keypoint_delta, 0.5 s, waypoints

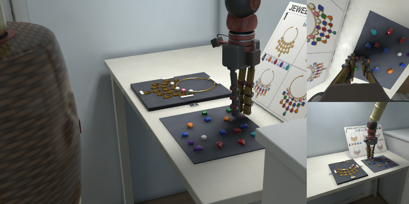R 202 432 940, 0 100 0, -75 0 -66, 19. Camera 1246, -2 39 92, 100 6 0

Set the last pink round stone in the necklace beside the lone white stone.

R499508500488499488516499513
